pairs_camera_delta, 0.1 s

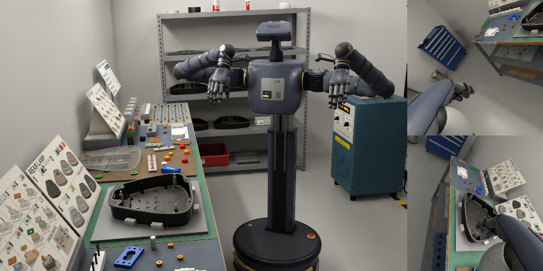R 85 -163 1806, 4 96 29, -41 28 -87, 96, tips 15 -12 123, 21 106 124, 4 106 125, -13 107 122, -28 104 102. L 526 -132 1641, 4 96 29, 41 -28 87, 96, tips 15 12 123, 21 -106 124, 4 -106 125, -13 -107 122, -28 -104 102. Base. Camera 734, -4 -96 -29

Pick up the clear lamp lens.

R: position x=+0 y=+1 z=-1 rotation rx=+0.1 ry=+0.0 rz=+0.0 | L: position x=+0 y=+1 z=-1 rotation rx=+0.1 ry=+0.0 rz=+0.0 | base forward=+59 left=+0 turn_left=+0.0
